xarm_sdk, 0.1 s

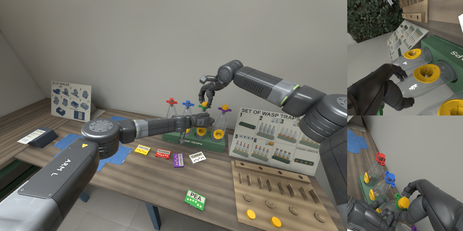R 652 -170 309, -1 0 -100, 95 32 -1, 38, tips 15 20 124, 24 73 125, 6 74 126, -10 40 64, -21 40 58. L 646 -174 205, 89 -26 -37, 28 96 0, 53, tips 15 -12 125, 23 -81 125, 6 -79 125, -10 -43 56, -22 -42 51. Base. Head 0 36. Camera 84 -2 647, 80 0 -59, 0 -100 0
right.set_servo_cartesian([651.6, -170.2, 308.9, -179.2, -0.1, 108.5])
right.set_gripper_position(338)
right.move_thumb(15.0, 20.5, 124.0)
right.move_index(23.9, 73.3, 124.9)
right.move_middle(6.4, 73.8, 125.7)
right.move_ring(-10.1, 39.5, 63.7)
right.move_little(-21.4, 39.6, 58.2)
left.set_servo_cartesian([646.3, -173.9, 205.3, 179.9, 68.2, 163.8])
left.set_gripper_position(466)
left.move_thumb(15.0, -12.0, 124.5)
left.move_index(23.4, -80.7, 125.3)
left.move_middle(5.8, -78.6, 125.4)
left.move_ring(-10.3, -43.0, 55.8)
left.move_little(-22.2, -42.3, 50.7)
base.move(0.0, 0.0, 0.0)
head.move(0.1, 35.9)

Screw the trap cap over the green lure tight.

right.set_servo_cartesian([652.8, -171.3, 309.3, -179.8, -0.2, 134.0])
right.set_gripper_position(212)
right.move_thumb(15.0, 29.0, 124.5)
right.move_index(23.9, 64.8, 125.4)
right.move_middle(6.4, 63.7, 125.2)
right.move_ring(-9.7, 40.5, 66.1)
right.move_little(-21.2, 39.4, 59.3)
left.set_servo_cartesian([646.4, -173.6, 205.0, 180.1, 68.3, 164.0])
left.set_gripper_position(333)
left.move_thumb(17.7, -43.2, 117.5)
left.move_index(22.6, -62.6, 122.5)
left.move_middle(5.5, -64.6, 121.3)
left.move_ring(-10.6, -42.5, 55.7)
left.move_little(-21.8, -42.3, 50.6)
base.move(0.0, 0.1, 0.0)
head.move(0.2, 36.0)
